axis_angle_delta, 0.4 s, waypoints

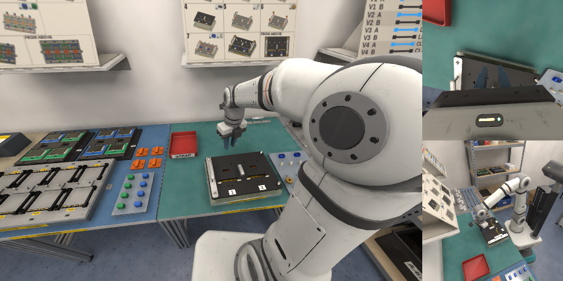R 444 101 116, 0 1 -100, 52 -85 -1, 24. Base. Camera 6 155 549, 73 4 -68, 6 -100 0

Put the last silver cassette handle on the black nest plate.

position: 11.0 -6.6 -1.5; rotation: -0.01 -0.02 1.00 25.4
base: 0.0 0.0 0.0
